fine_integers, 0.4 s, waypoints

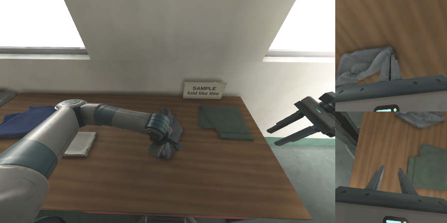R 420 -417 1020, 0 42 -91, 100 0 0, 46. L 419 33 849, 10 -5 -99, -90 42 -11, 2. Base. Head 2 46. Camera 135 0 1446, 69 3 -72, 4 -100 0
41980,-41687,102022,-19849,-19762,-4360,4621,41877,3263,84894,-16506,25957,-1470,247,0,0,0,352,8029

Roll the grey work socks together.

41965,-41687,102024,-19847,-19760,-4360,4621,41774,3351,84570,-16713,25845,-1357,0,16,-15,0,382,8036
